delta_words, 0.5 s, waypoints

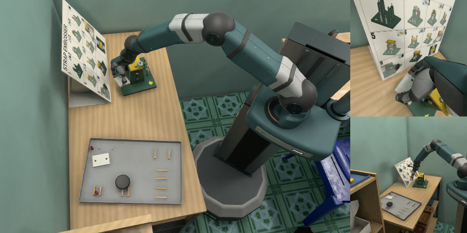R -174 972 728, 1 94 -35, -62 28 74, 43, tips 15 8 125, 15 87 125, 7 45 64. Base. Camera 1083, 7 87 49, 100 -8 0

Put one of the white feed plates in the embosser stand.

R left 17 down 1 away 83 tipnear 2 cw 9 tipright 2 close 15t502508500i501491500m500500501 B500500500
